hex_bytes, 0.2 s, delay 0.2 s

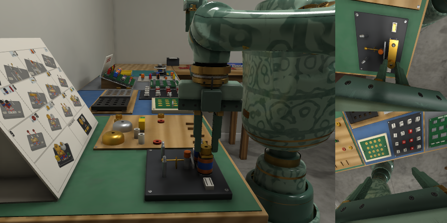R 91 -37 1145, 0 100 0, -6 0 100, 110. L 76 196 473, 0 100 0, 100 0 -5, 21. Base. Camera 266, 0 27 96, 100 -1 0

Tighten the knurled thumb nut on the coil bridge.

8008008008008008000008038018047FD801D46D94800800800
